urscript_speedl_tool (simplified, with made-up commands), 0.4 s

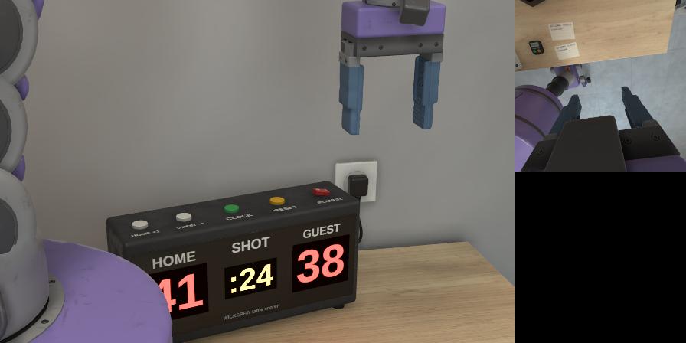R 139 236 826, 0 100 1, 97 0 24, 72. Camera 679, 0 34 94, 100 0 0

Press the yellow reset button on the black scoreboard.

speedl(in_tool([0.180, -0.009, 0.048, -0.02, 0.16, 0.10]), a=5)
rq_move(217)
